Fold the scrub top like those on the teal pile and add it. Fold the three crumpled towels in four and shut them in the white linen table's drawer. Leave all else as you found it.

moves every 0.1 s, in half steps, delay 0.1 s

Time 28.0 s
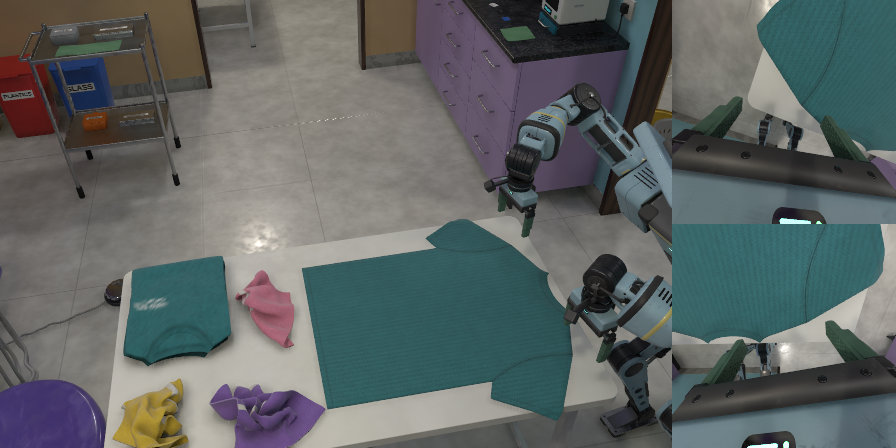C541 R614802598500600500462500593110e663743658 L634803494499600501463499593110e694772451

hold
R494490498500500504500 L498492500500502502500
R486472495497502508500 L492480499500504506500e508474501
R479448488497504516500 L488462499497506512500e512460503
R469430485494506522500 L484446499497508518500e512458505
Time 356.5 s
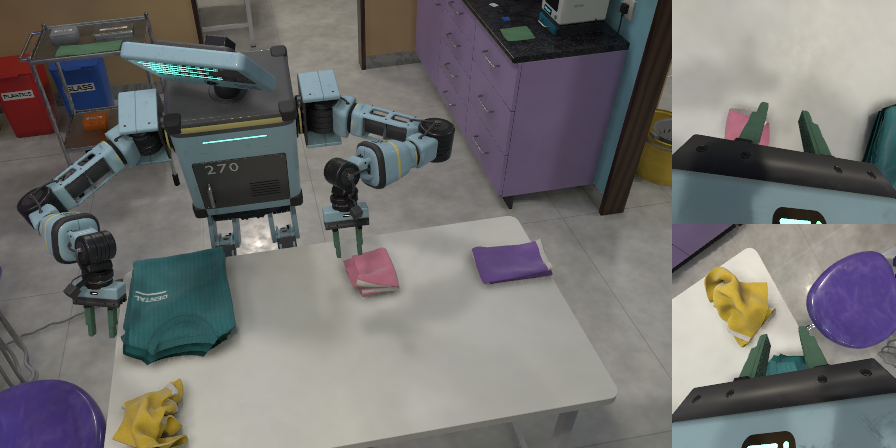C541 R353792497495591458401500512041e302757572 L499785553505594466401500486044e558742617

R517550435496512500503
R513556441496512502500
R511560443496512502496
R511560443496512502500
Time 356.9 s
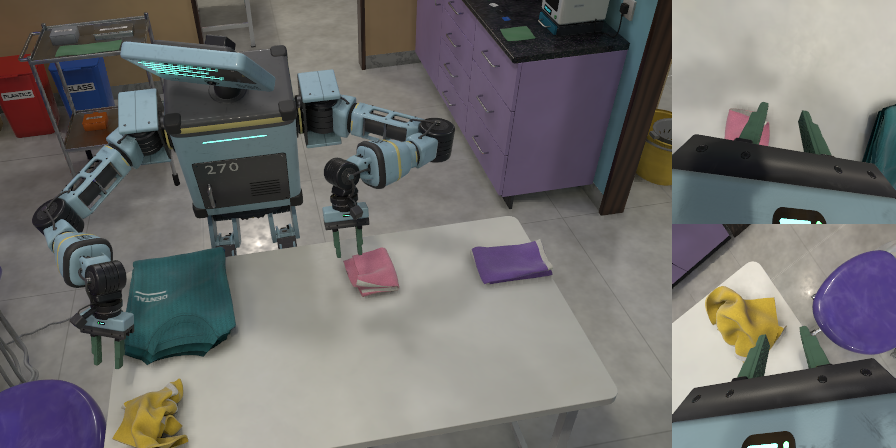C541 R357802483491590457402500521044e314761564 L499785553505594466401500486044e558742617

R511560443496512502500
R510558445496510502500
R510548455496508500500
R507534466498506500500
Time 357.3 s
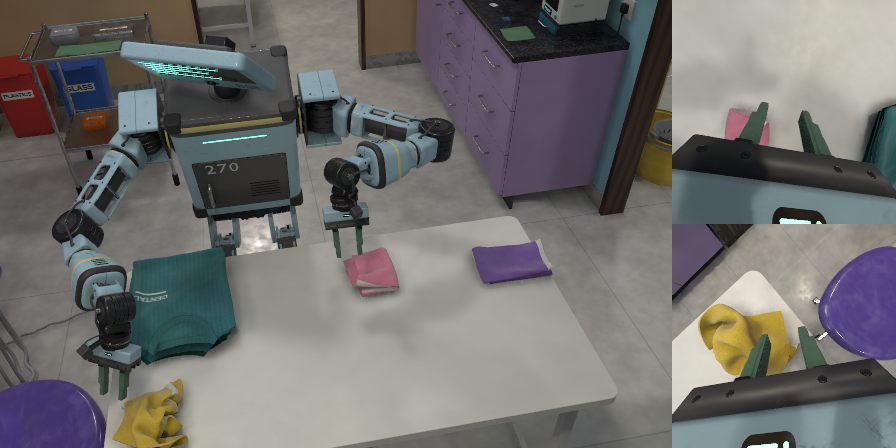C541 R360816469485589457405499531040e327766559 L499785553505594466401500486044e558742617

R501516482498504500500
R500504494
hold
hold
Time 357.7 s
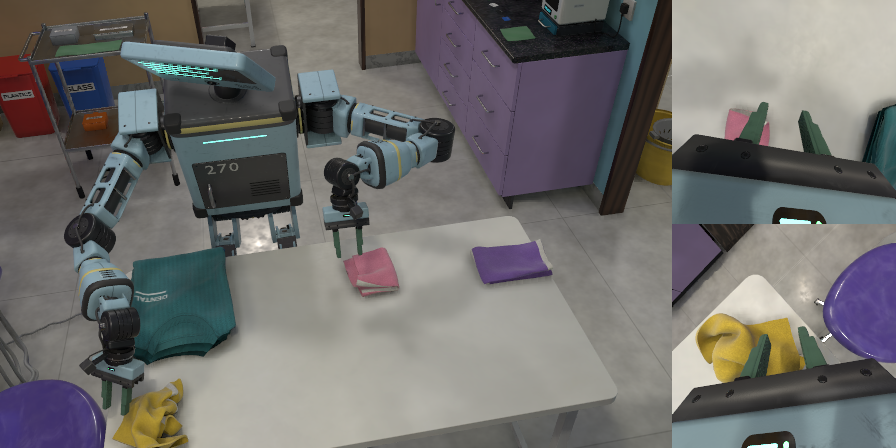C541 R361821465484588456406500534040e333767557 L499785553505594466401500486044e558742617

R498506494
R497514490500500498503
R495522484500500496500
R494526479500498496494
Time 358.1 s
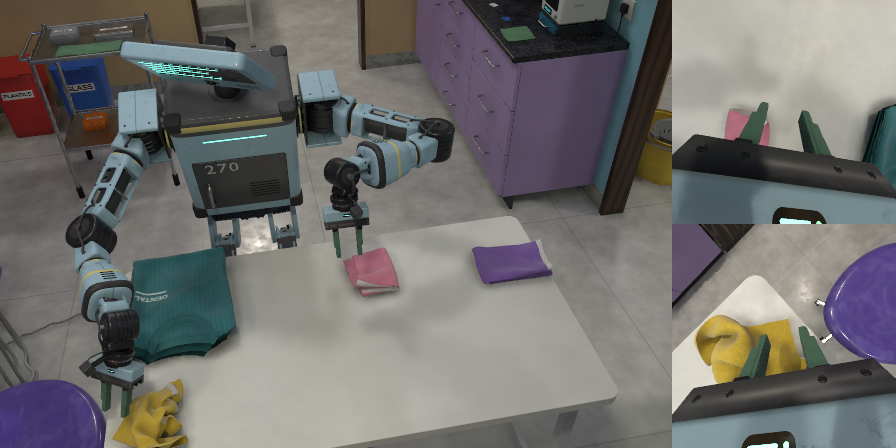C541 R361822464485588456406500534043e335767557 L499785553505594466401500486044e558742617

R496528480500498496500
R497528482
R499526488500500498500
R500522494
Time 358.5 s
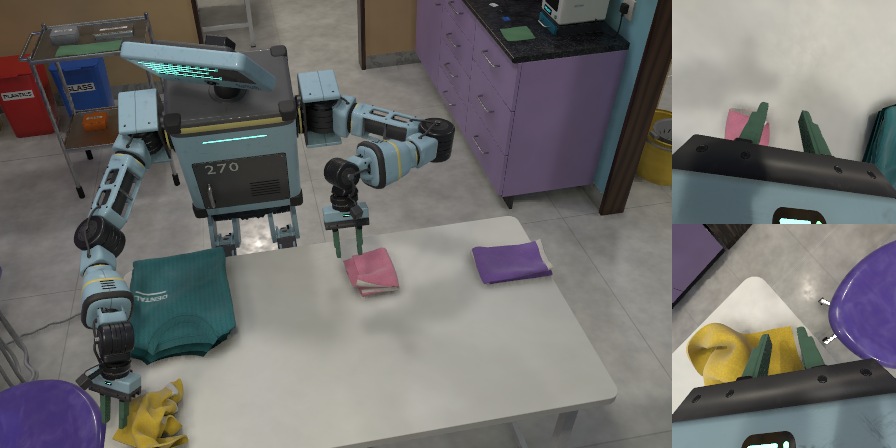C541 R360828459488589456406503533037e341768555 L499785553505594466401500486044e558742617

R502522496
R502522498
R502518498
R502512498
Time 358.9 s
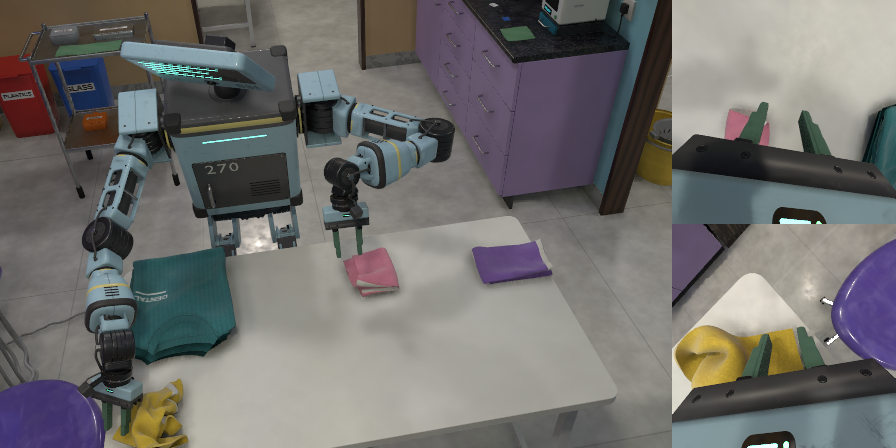C541 R361833458488589456406503533037e345769555 L499785553505594466401500486044e558742617

R500506498
hold
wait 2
R500502500
R500504500
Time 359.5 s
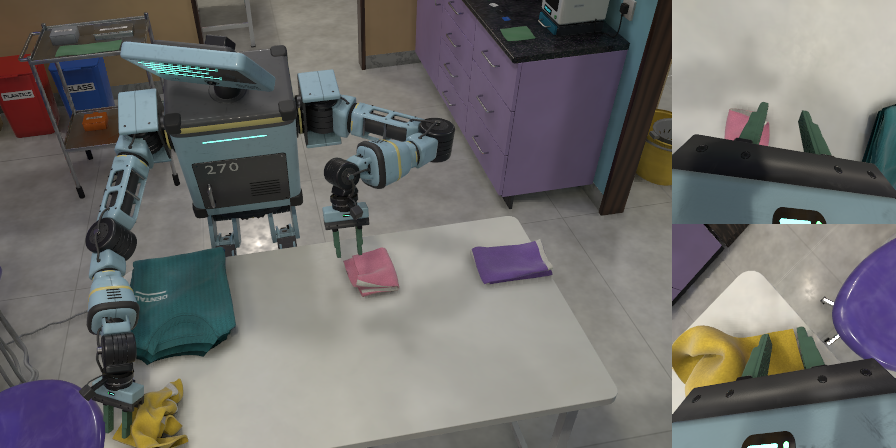C541 R361835458488589456406503533037e347769555 L499785553505594466401500486044e558742617

hold
hold
hold
R500502500
R500504500
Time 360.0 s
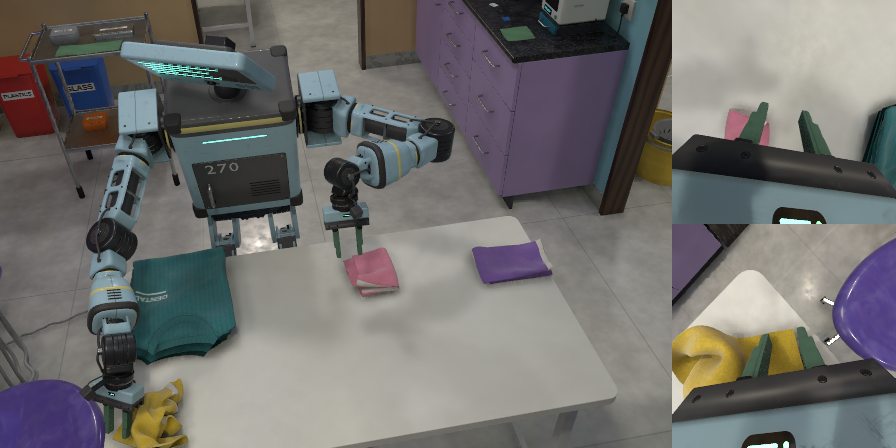C541 R361835458488589456406503533037e348769555 L499785553505594466401500486044e558742617

hold
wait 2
R500502500
R500504500
hold
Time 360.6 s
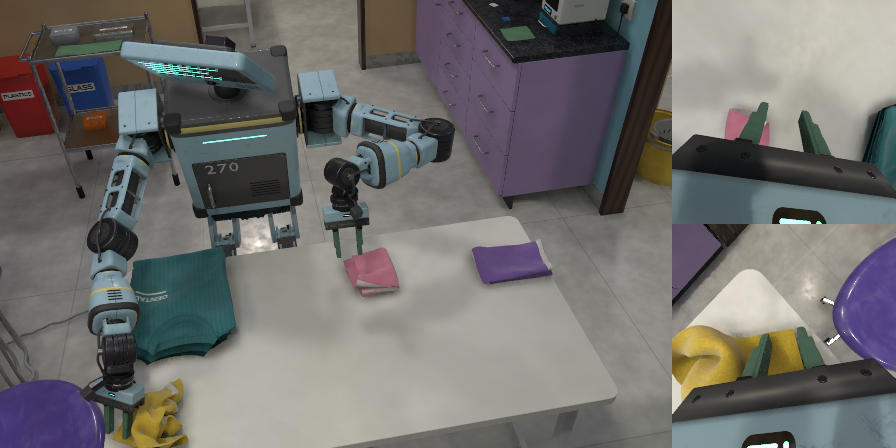C541 R361836458488589456406503533037e348769555 L499785553505594466401500486044e558742617

hold
hold
R498502500
R498504500
hold
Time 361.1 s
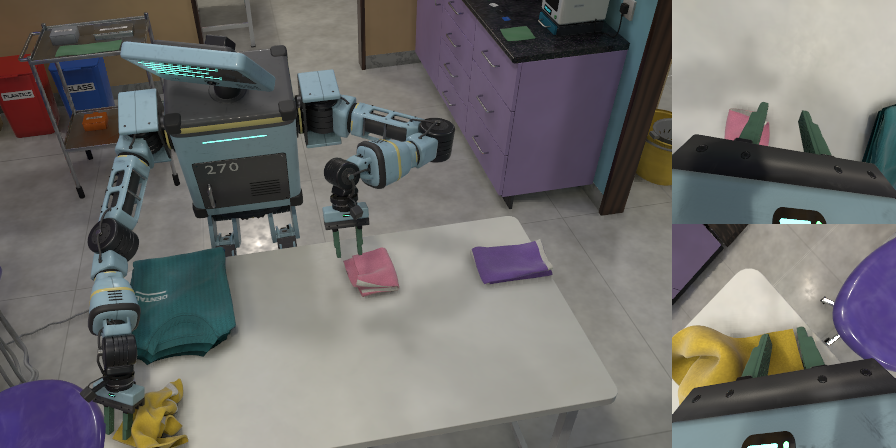C541 R361837458488589456406503533037e348769555 L499785553505594466401500486044e558742617

hold
hold
R500502500
R500504500
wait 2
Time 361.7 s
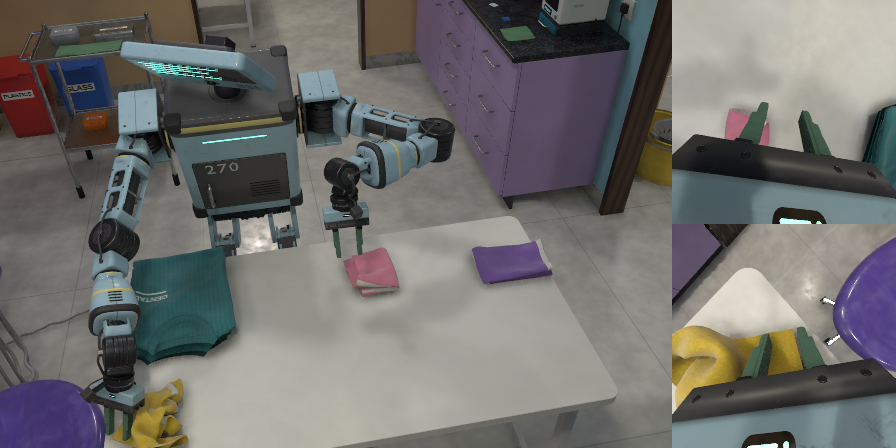C541 R361837458488589456406503533037e349770555 L499785553505594466401500486044e558742617

hold
R500502502
R500504500
R500504500
hold
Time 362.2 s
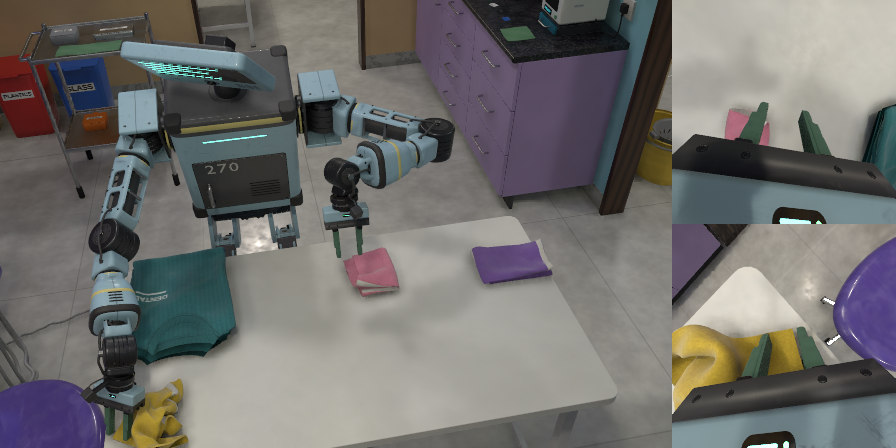C541 R361838458488589456406503533037e349770555 L499785553505594466401500486044e558742617

hold
hold
R502502500500500500495
R504504498500500500490
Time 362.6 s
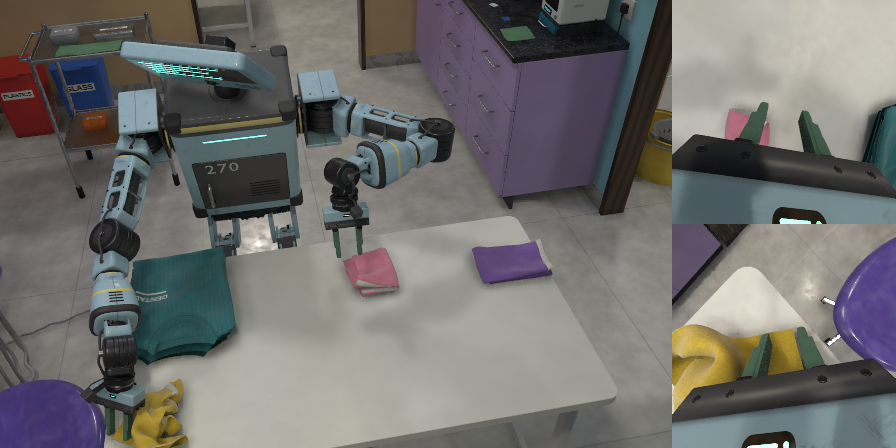C541 R361838458488589456406504533035e349770555 L499785553505594466401500486044e558742617

R504504498
R504504498500500500497
R504504498
R504504498500500500497
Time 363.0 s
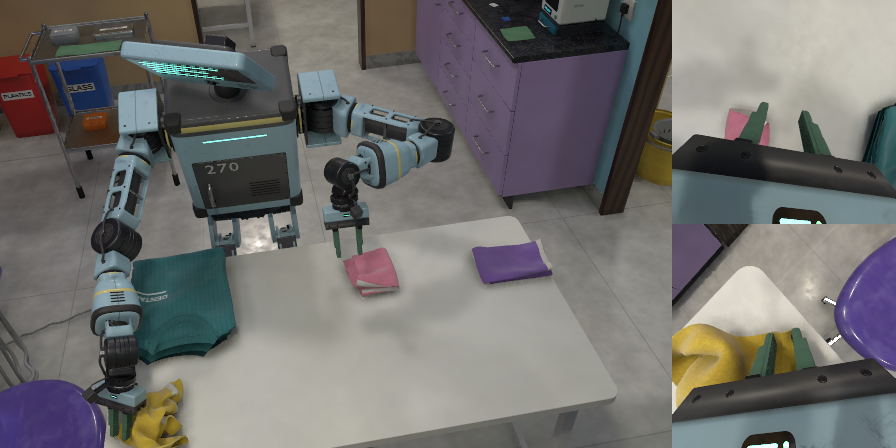C541 R362838458488589456406504533023e350770555 L499785553505594466401500486044e558742617

R506504498
R504504498500500502496
R504504498
R504504498502500500496
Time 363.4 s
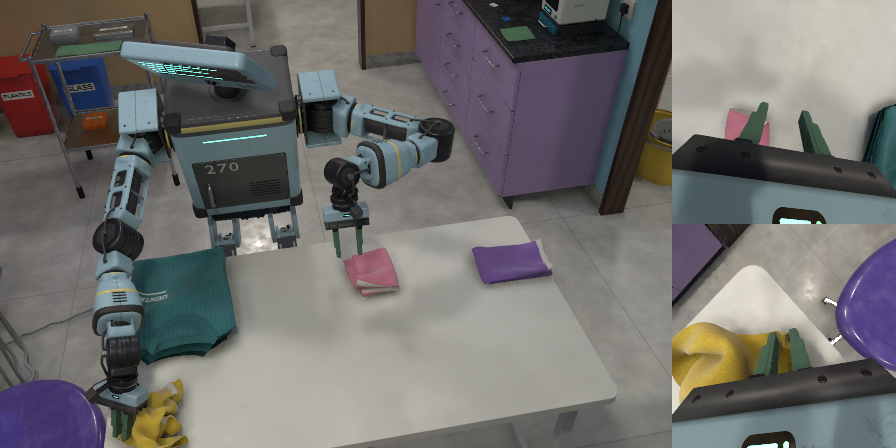C541 R363838457488589456406503533017e352769554 L499785553505594466401500486044e558742617

R504504498
R504504498500500500497
R504504498
R504504498500500500497
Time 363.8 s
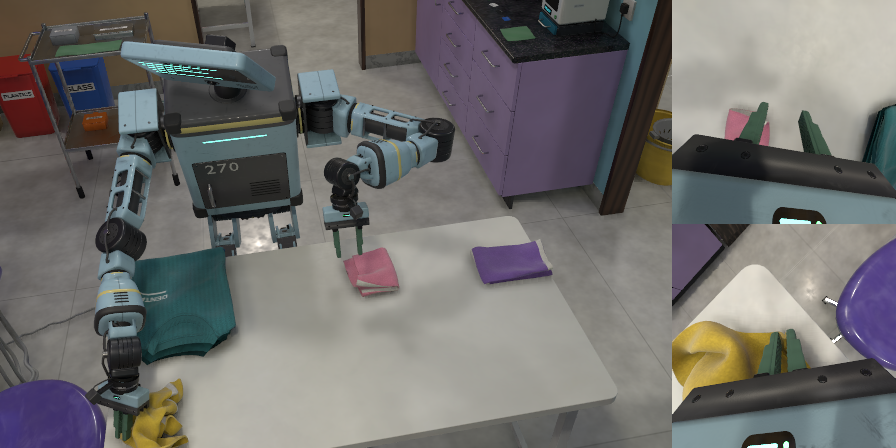C541 R363838457488589456406503533010e354769554 L499785553505594466401500486044e558742617

R506504498
hold
hold
R502504500
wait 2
R502504500500500500506
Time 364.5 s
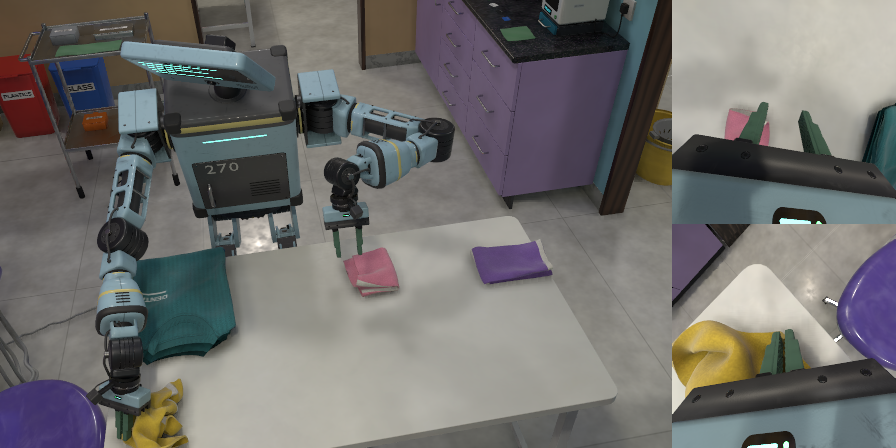C541 R364838457488589456406503533006e355768554 L499785553505594466401500486044e558742617

hold
R500504500502500500490
hold
hold
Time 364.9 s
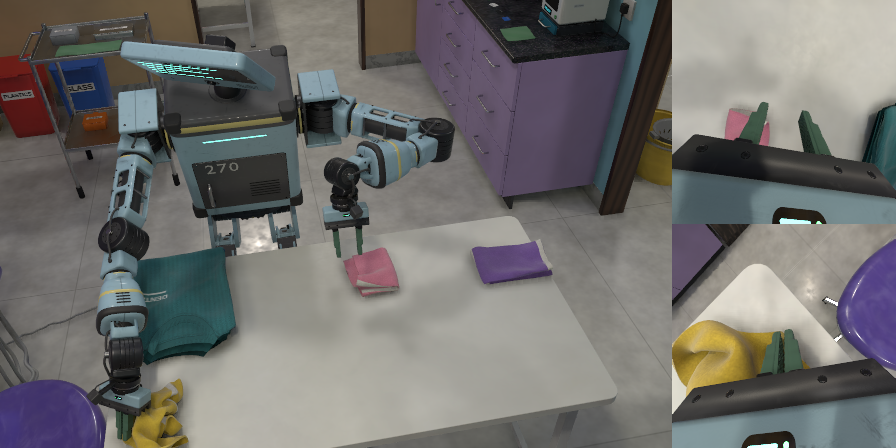C541 R364838457488589456406503533005e356768554 L499785553505594466401500486044e558742617

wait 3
R500498500
R500490500
R500480502498500500500
R502472502498498502500
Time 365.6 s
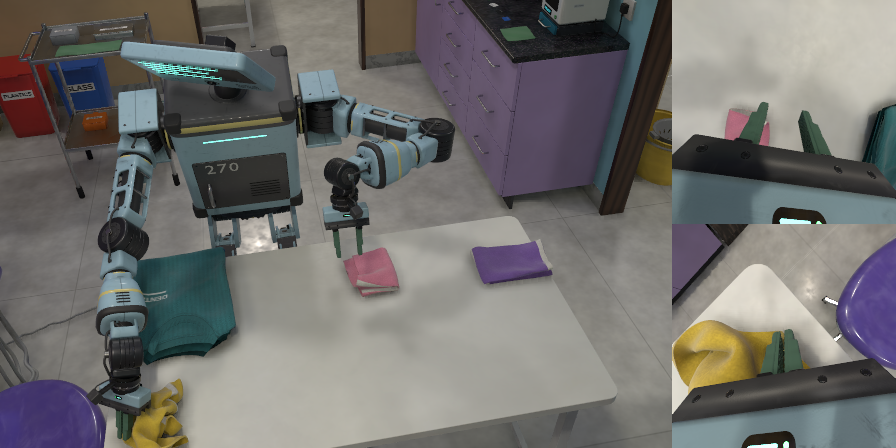C541 R364837457488589457406503533005e355768554 L499785553505594466401500486044e558742617

R500470502
R502468500
R502468502500500502500e474486498
R502466502498500502500e472486500
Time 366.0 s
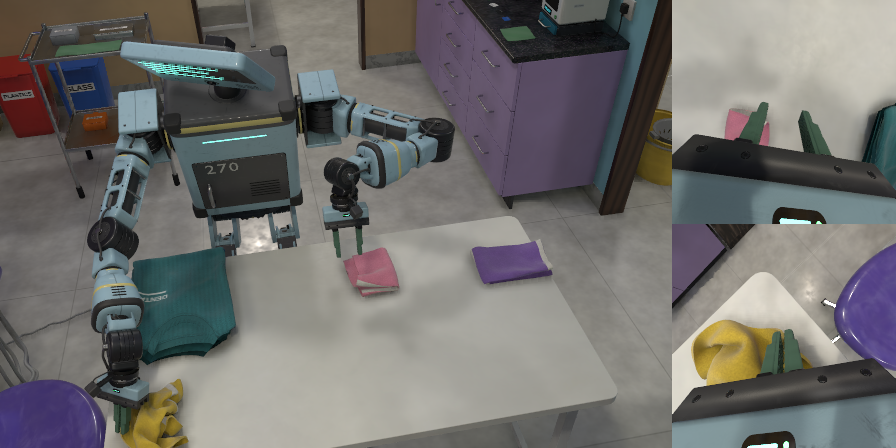C541 R365831457487589455405502532005e348768554 L499785553505594466401500486044e558742617

R504460504498498502500
R506452504498496502500
R507450507498496502500
R508450505498496502500
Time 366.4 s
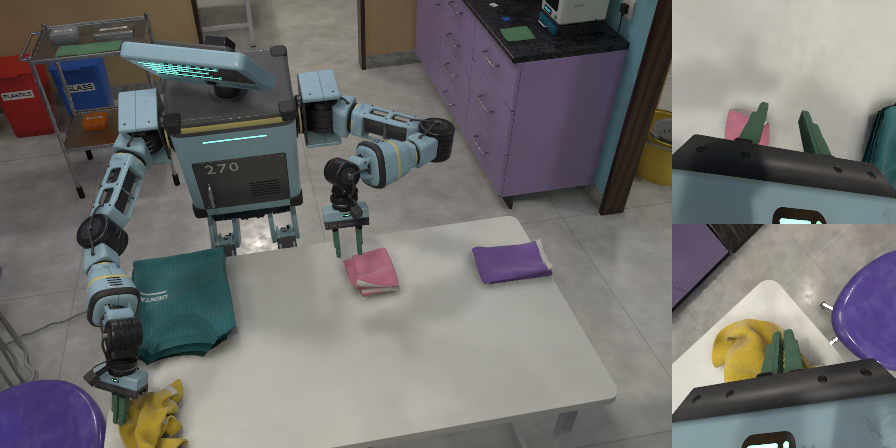C541 R365822458486588454405501531005e342765554 L499785553505594466401500486044e558742617

R506452504498496502500
R508452505496496502500
R506460504
R504472502498498502500
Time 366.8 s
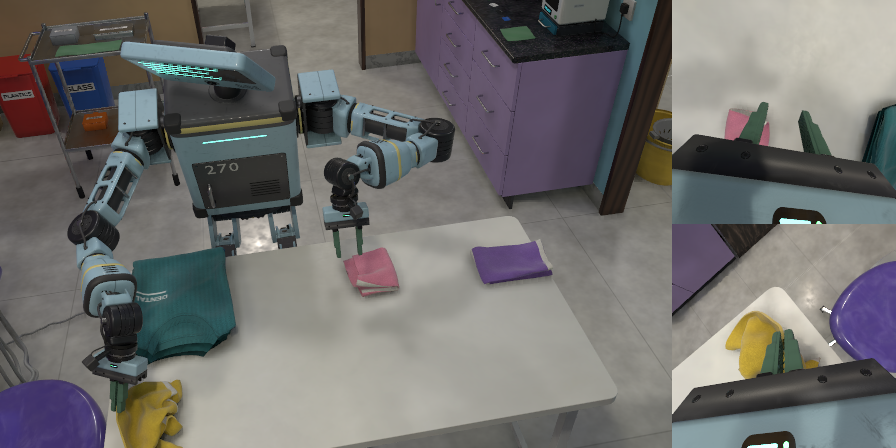C541 R367811459486586451404501528005e337762554 L499785553505594466401500486044e558742617

R502486500500498502500
hold
hold
hold
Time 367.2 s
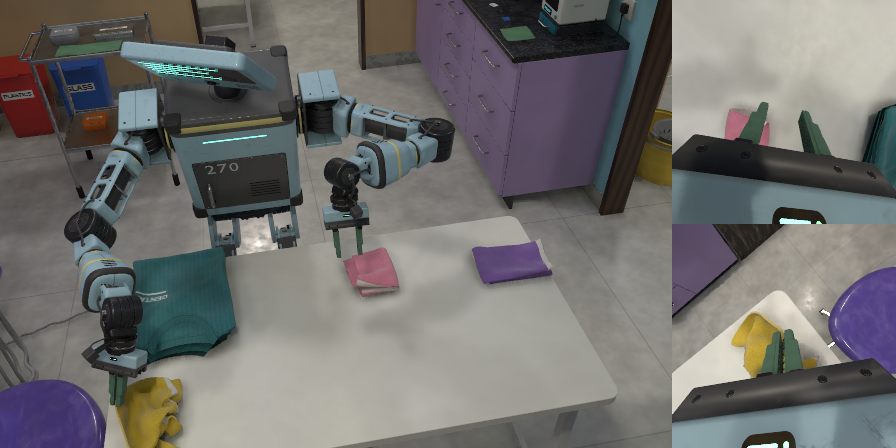C541 R367807460486586450404500527005e336761554 L499785553505594466401500486044e558742617

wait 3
R504486502498498500500
R508470505498496500500
R511452507498494500500
R517440509496494502500e484474499
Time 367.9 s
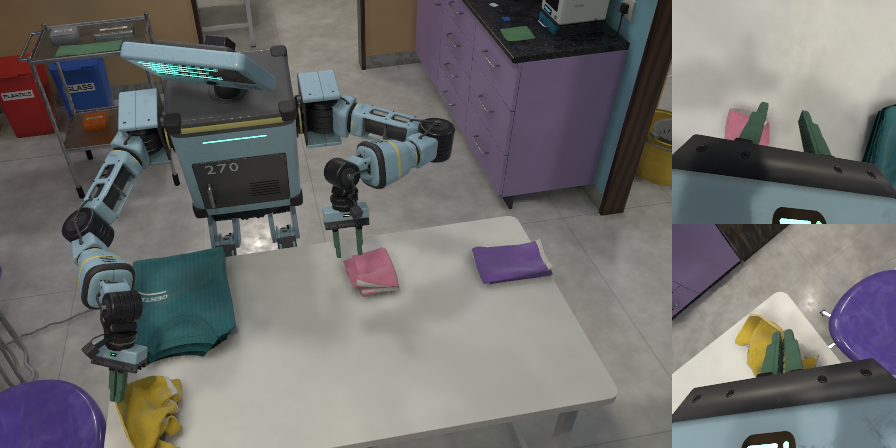C541 R368803460487585449403500525005e335760554 L499785553505594466401500486044e558742617

R517434509494492502500
R517434511496492502500
R517434509496492500500
R517432509496492502500
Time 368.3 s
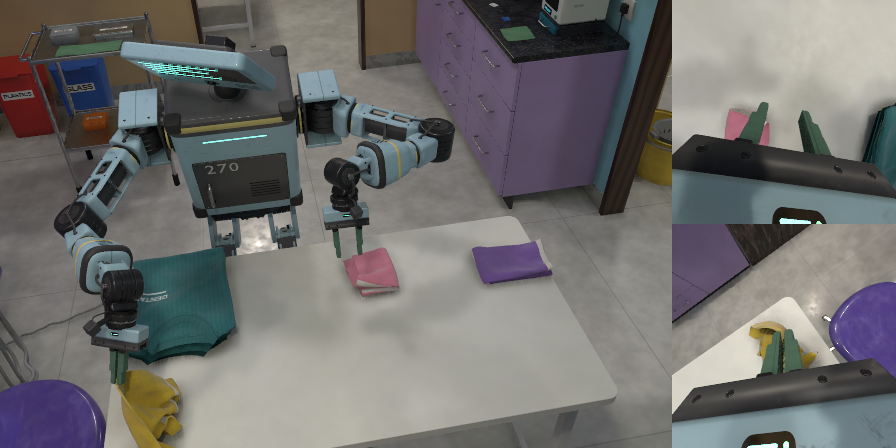C541 R372789463489583445402500520004e332755554 L499785553505594466401500486044e558742617

R517434509496492502500
R519434510496494502500
R519434512496492500500
R523436516494490500500e494474498
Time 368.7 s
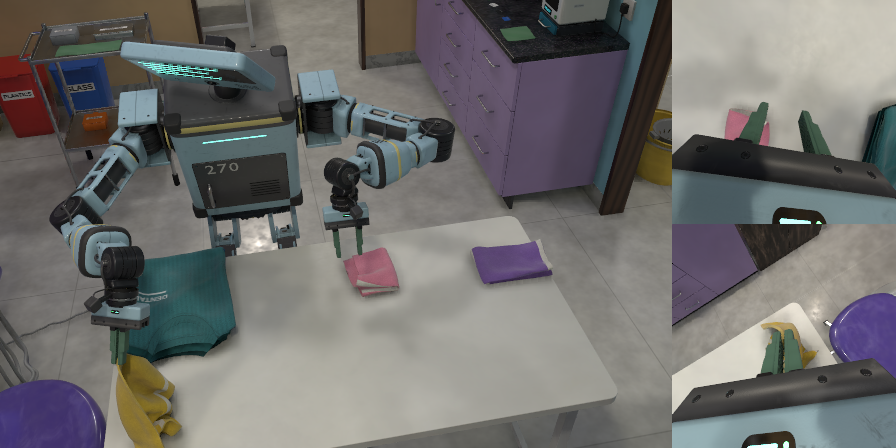C541 R376774465491581442401500515004e331750553 L499785553505594466401500486044e558742617

R525438518494490500500e494472500
R527438516494492502500e500472498
R527436516496492500500
R527438516496490500500
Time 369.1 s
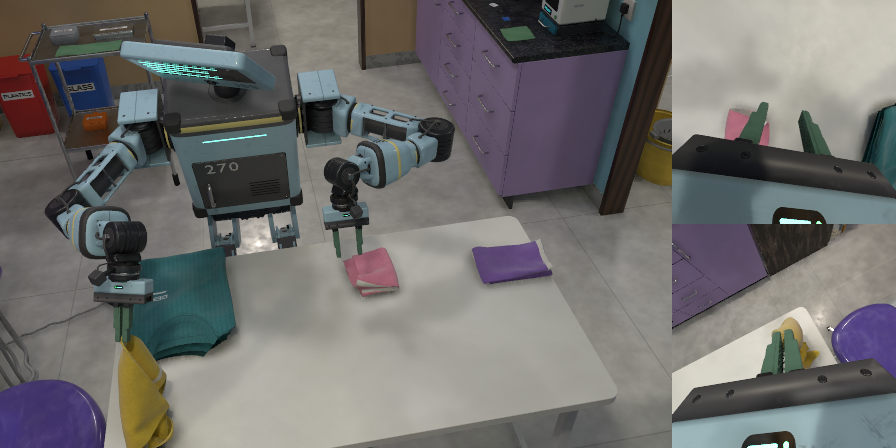C541 R381761469495578438400500508004e330744553 L499785553505594466401500486044e558742617

R525436516494490500500
R525438518494490502500
R525436516496490502500
R527436516496490500500
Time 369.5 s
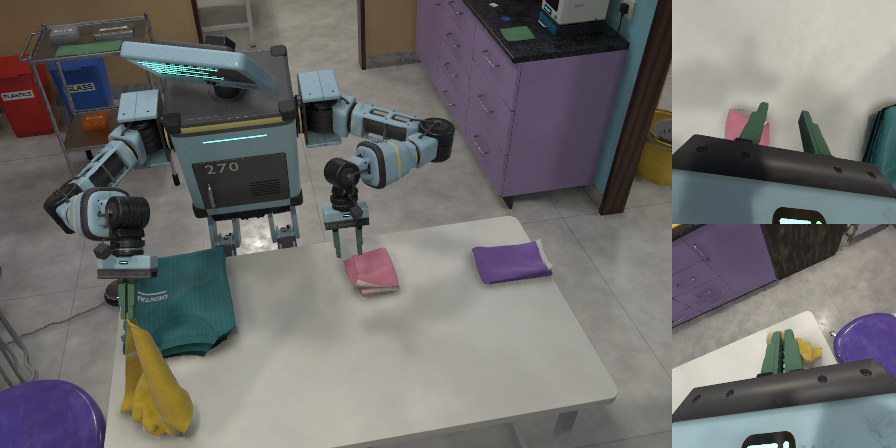C541 R386747473499576435400500501004e331739552 L499785553505594466401500486044e558742617

R529440518494492500500
R532442523494490500500e510470497
R534442523496490500500e510468499
R534444523496490500500
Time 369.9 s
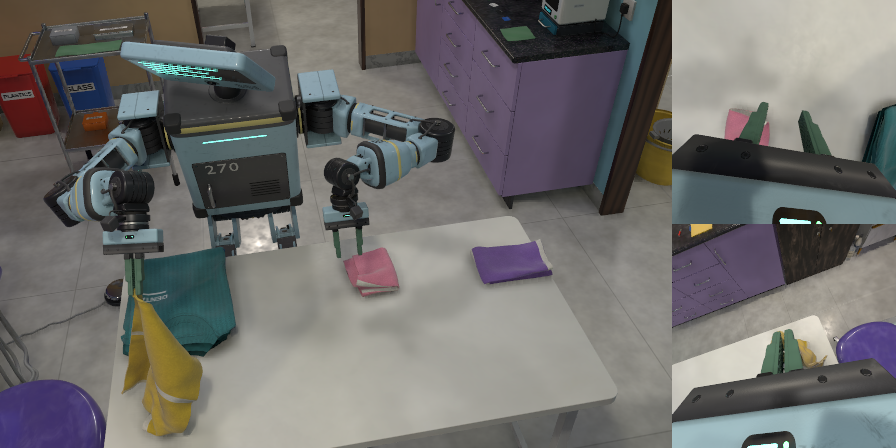C541 R392734477504573432400500494004e334733552 L499785553505594466401500486044e558742617

R534444523496490500500
R536444525496490500500
R534442523494490500500
R534444523494490500500
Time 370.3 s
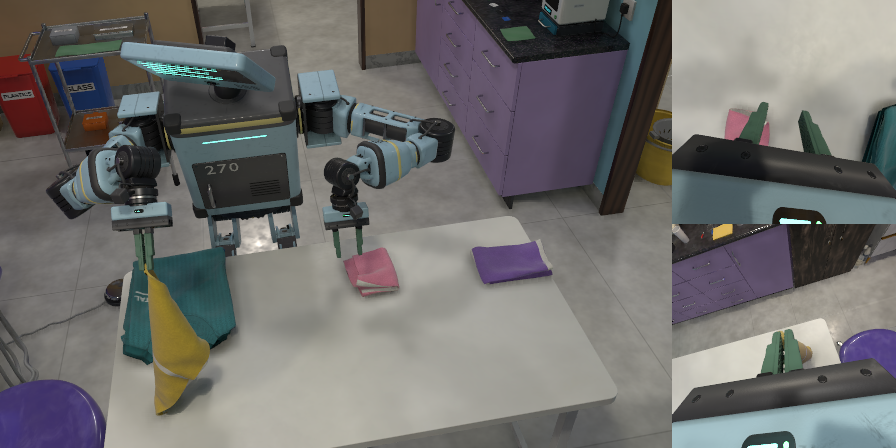C541 R399722483509571430401500487004e337727551 L499785553505594466401500486044e558742617

R534442523496490498500
R536446525496490498500
R538452531496490500500
R541460539496490500500e516474503
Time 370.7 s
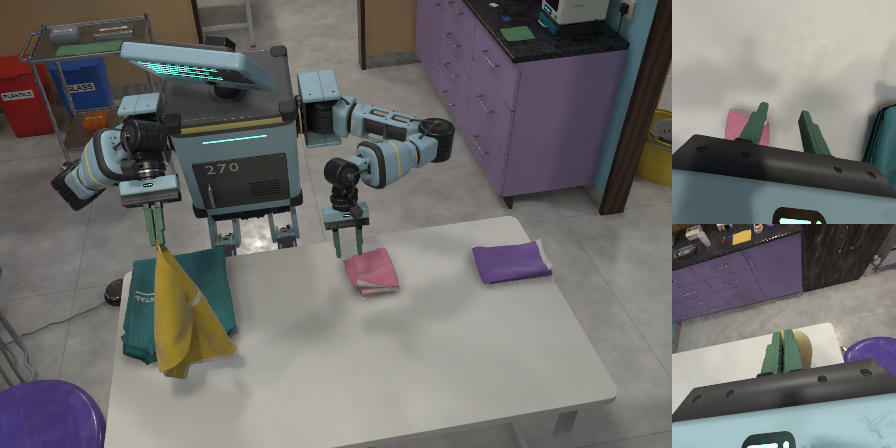C541 R407710488515568429402500480004e342721551 L499785553505594466401500486044e558742617

R543464544498490500500e518474503
R541466543498490500500e522478502
R535474535500492500500e522482502
R526480526500494500500e514484503
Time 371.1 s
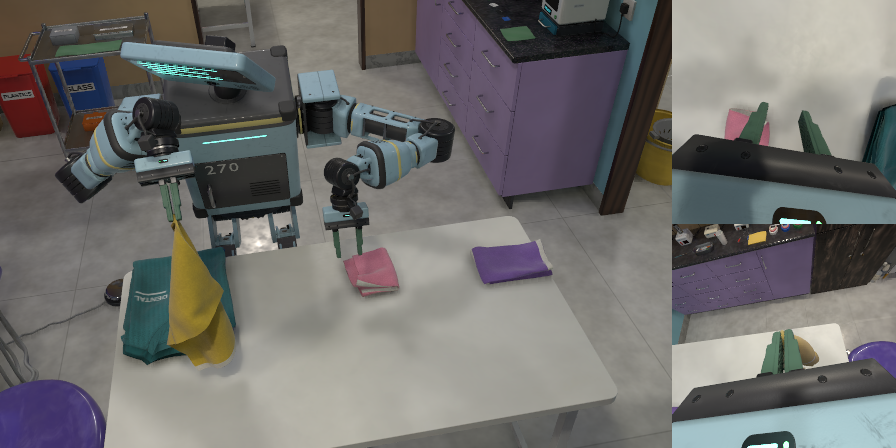C541 R415703497519567428404500473004e346716552 L499785553505594466401500486044e558742616

R513490513
hold
hold
hold
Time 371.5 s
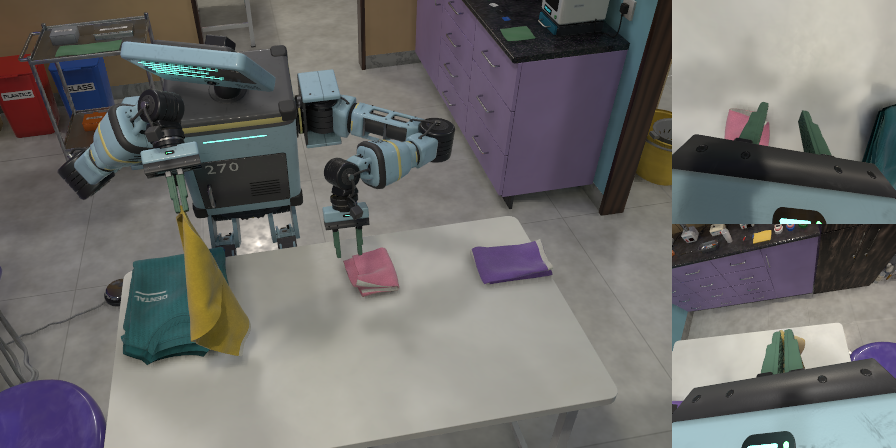C541 R418701500521567429404500472004e348714552 L499785553505594466401500486044e558742617

hold
hold
hold
hold
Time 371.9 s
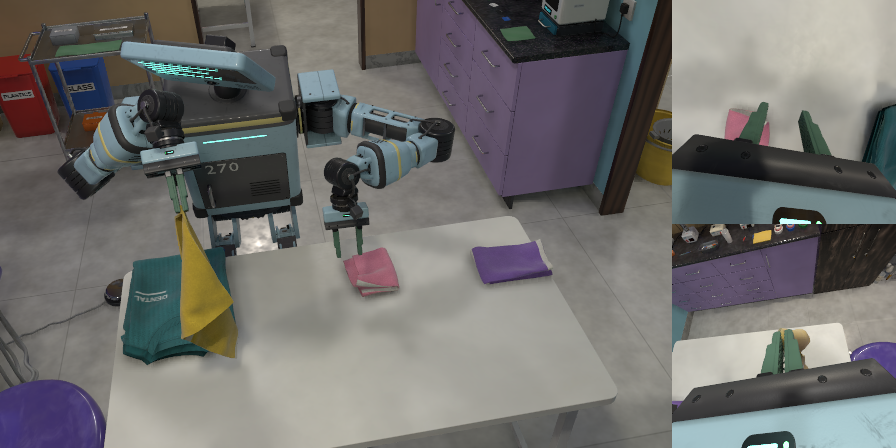C541 R418701500521567429404500472004e348714552 L499785553505594466401500486044e558742617

hold
hold
hold
hold
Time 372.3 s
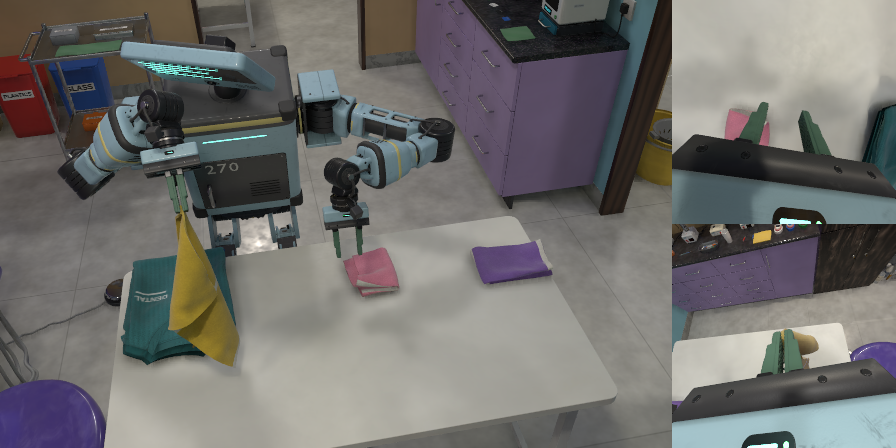C541 R418701500521567429404500472004e348714552 L499785553505594466401500486044e558742617

hold
hold
hold
hold
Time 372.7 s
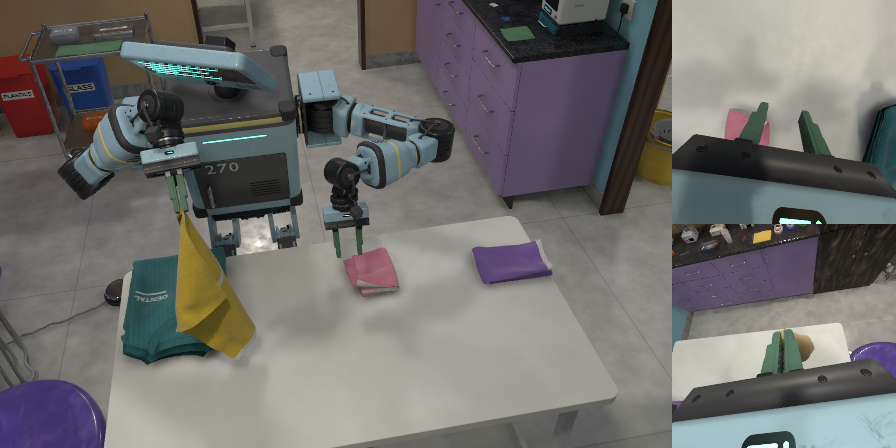C541 R418701500521567429404500472004e348714552 L499785553505594466401500486044e558742617

hold
hold
hold
hold
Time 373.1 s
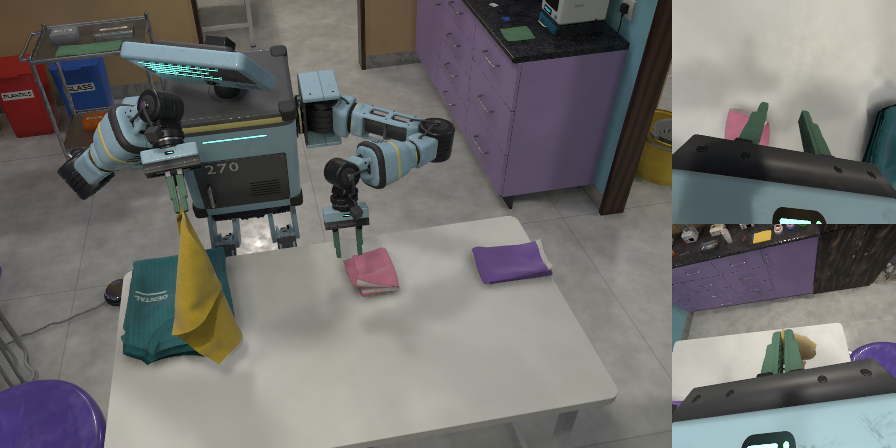C541 R418701500521567429404500472004e348714552 L499785553505594466401500486044e558742617

hold
hold
hold
hold
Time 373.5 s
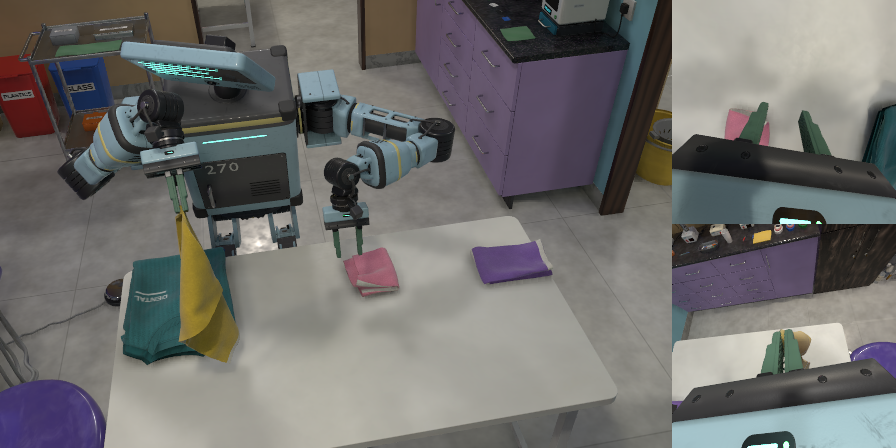C541 R418701500521567429404500472004e348714552 L499785553505594466401500486044e558742617

hold
hold
hold
hold
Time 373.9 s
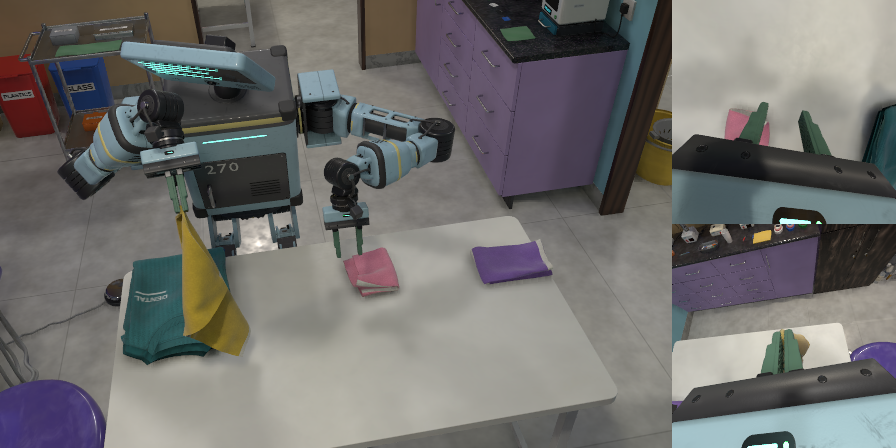C541 R418701500521567429404500472004e348714552 L499785553505594466401500486044e558742617

B500501500
B500504500
B500507500
B500510500
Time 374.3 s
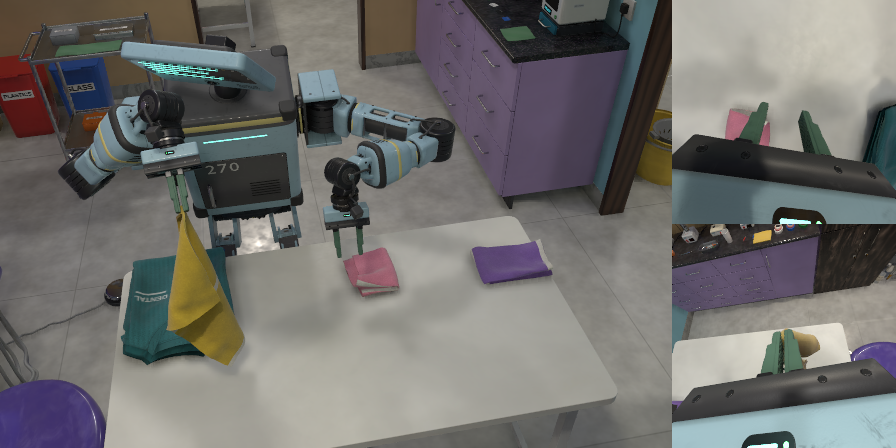C541 R418701500521567429404500472004e349714552 L499785553505594466401500486044e558742617

B500513500
B500515500
B499518500
B499520500
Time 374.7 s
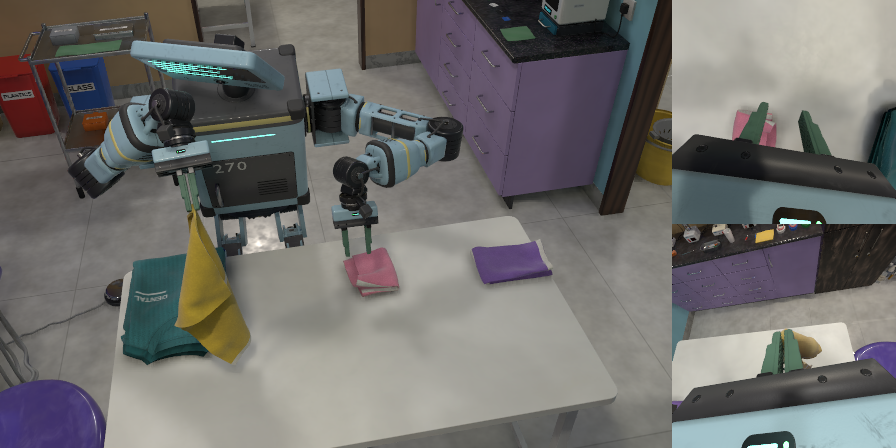C541 R424701501521567429404500472004e354714553 L505785554505594466401500486044e563742617

B499523500
B500525501
R502500500 B500527501
B499529500
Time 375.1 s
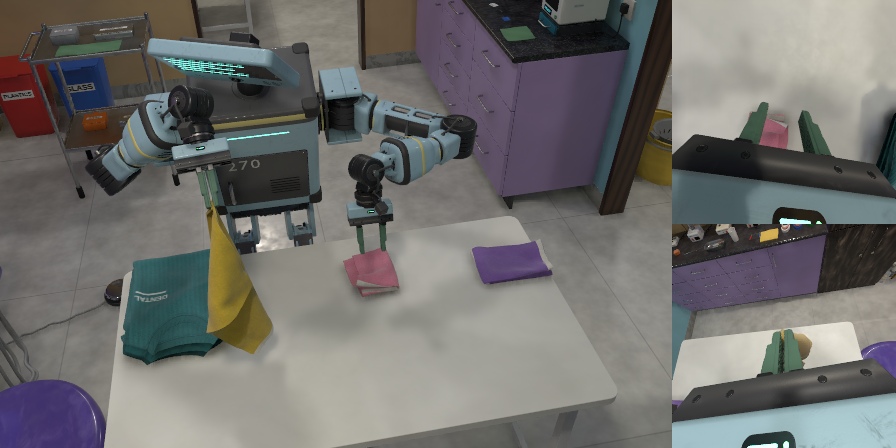C541 R434701503521567429404500472004e364714555 L515785556505594466401500486044e573742619

B499531500
B499532500
B499534500
B499536500
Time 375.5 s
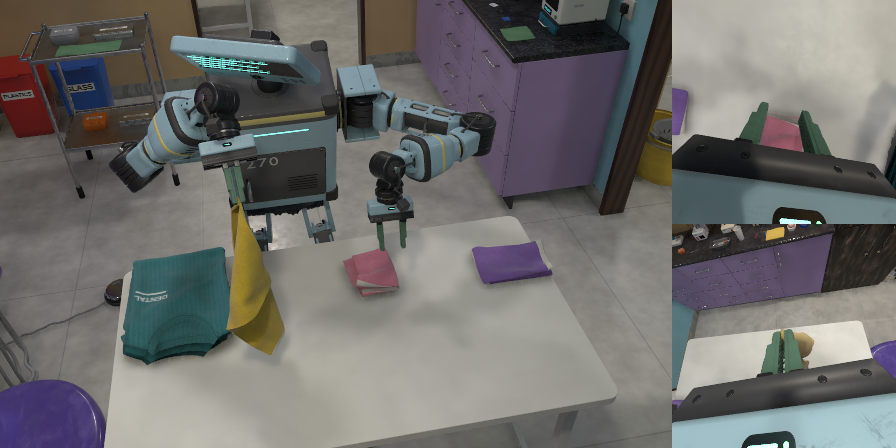C541 R448701505521567429404500472004e377714557 L529785559505594466401500486044e586742622

B500537500
B500538501
B499539501
B499540500
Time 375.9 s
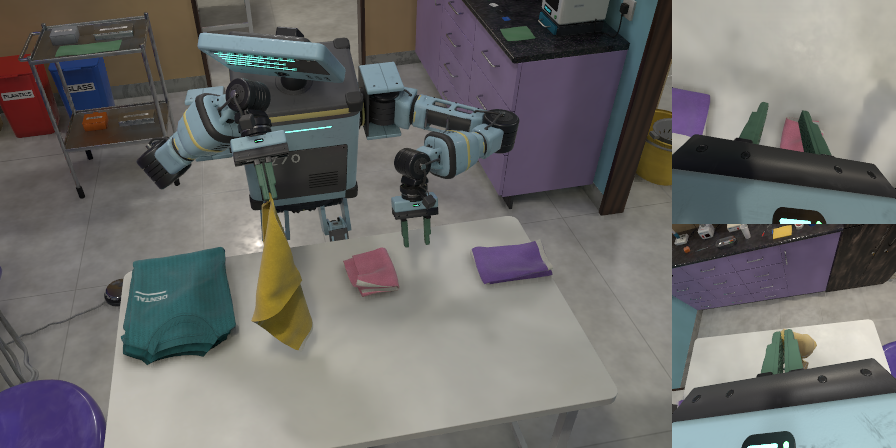C541 R464701508521567429404500472004e392714560 L545785561505594466401500485044e601742625

B499540500
B499540500
B499540500
B499540500
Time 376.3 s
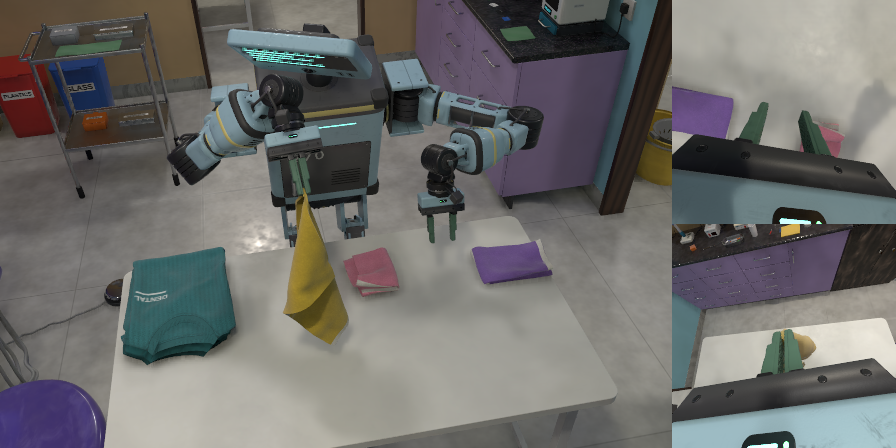C541 R479701511521567429404500472004e409714563 L560785564505594466401500485044e618742628

B499540501
B499540501
B499539500
B499538500
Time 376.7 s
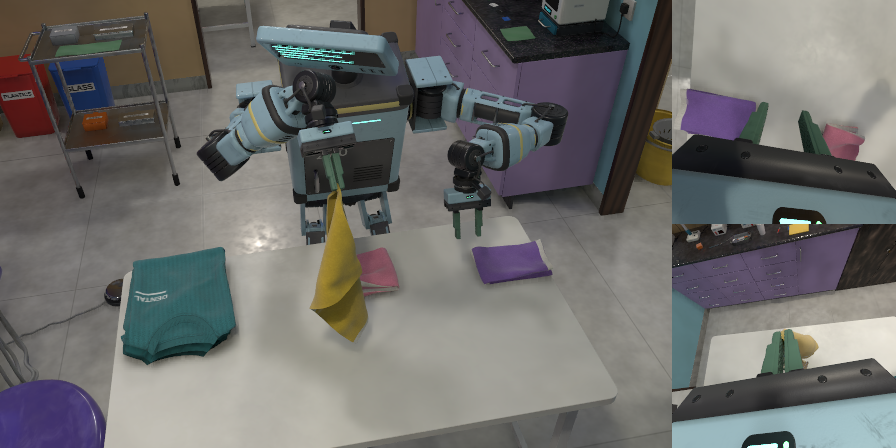C541 R498701514521567429404500471004e426714566 L579785568505594466401500485044e635742631

B499537500
B499536500
B499534500
B499533501
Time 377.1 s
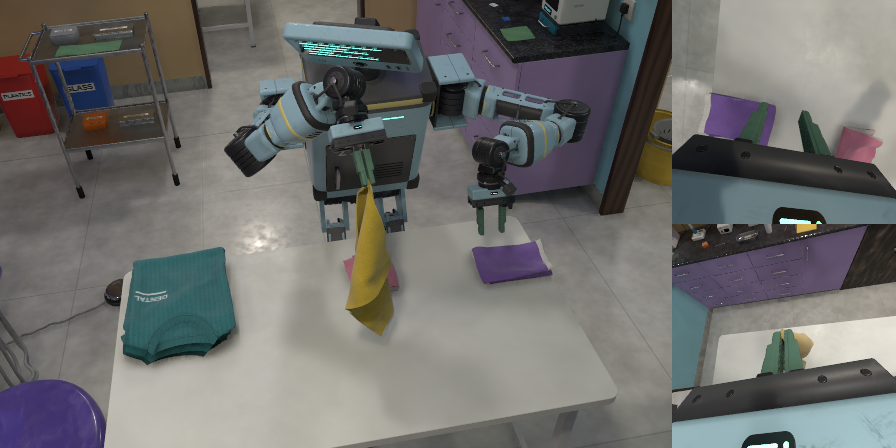C541 R513701517521567429404500471004e442714569 L594785571505594466401500485044e651742634

B500531501
B500529500
B499527500
B499525500
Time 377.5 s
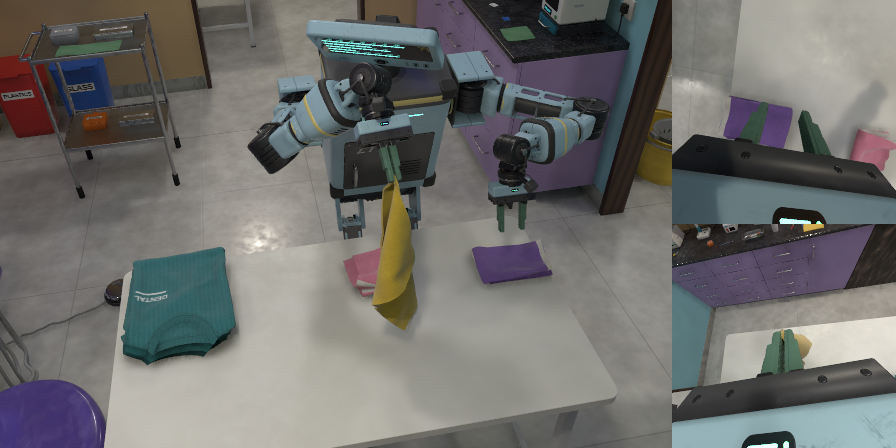C541 R527701519521567429404500471004e455714571 L607785573505594466401500485044e664742637

B500523500
B500520500
B499518500
B499515500
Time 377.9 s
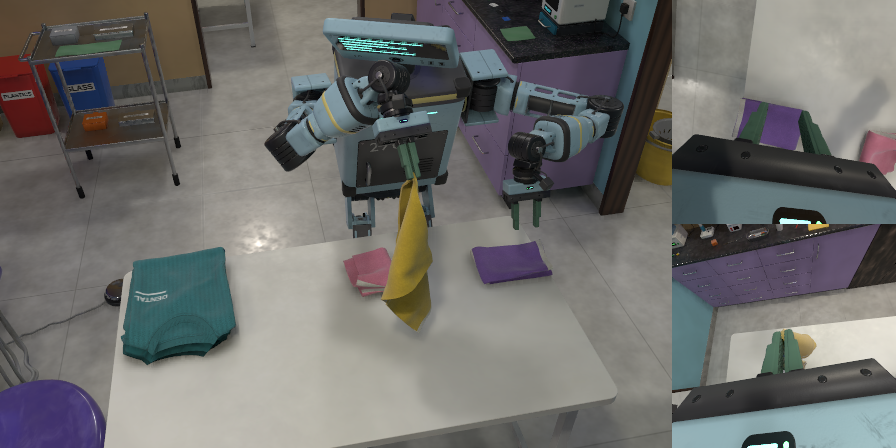C541 R536701521521567429404500471004e465714573 L617785575505594466401500485044e674742639

B500513500
B500510500
B500507500
B500504500
